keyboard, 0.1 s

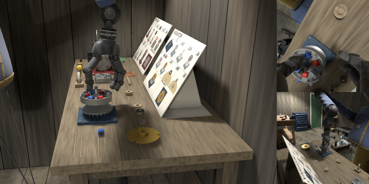R -133 355 1065, -13 99 -11, 75 17 64, 91, tips 0 -58 177, 15 55 178, -15 55 178. Base. Camera 456, 0 34 94, 100 0 0

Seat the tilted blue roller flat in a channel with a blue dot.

> d1 r1 w1 x2
